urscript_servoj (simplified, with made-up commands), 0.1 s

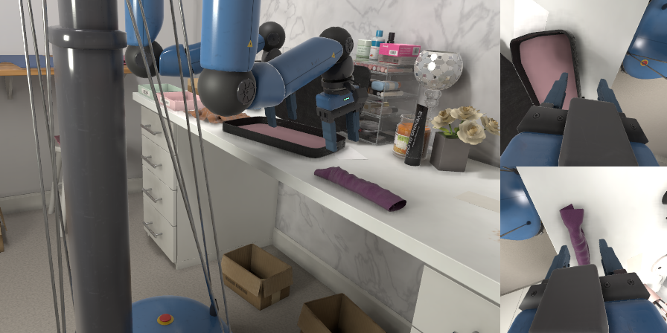R joints -16 -10 118 -4 -94 -76, 414 -139 857, 26 0 -97, 97 1 26, 58. L joints -23 -9 117 -6 -95 -68, 409 100 857, 26 0 -97, -97 -1 -26, 58. Torso joints 707. Base. Camera -304 -884 1126, 50 80 -32, 86 -51 6
right: servoj([-0.2725, -0.1717, 2.0670, -0.0701, -1.6455, -1.3269])
right: rq_move(98)
left: servoj([-0.3981, -0.1494, 2.0443, -0.0976, -1.6549, -1.1835])
left: rq_move(97)
set_torso([0.707])
set_base([0.000, 0.000, 0.0000])

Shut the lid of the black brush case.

right: servoj([-0.2759, -0.1717, 2.0678, -0.0721, -1.6465, -1.3240])
left: servoj([-0.3957, -0.1512, 2.0461, -0.0962, -1.6539, -1.1855])
set_base([-0.001, 0.051, -0.0005])
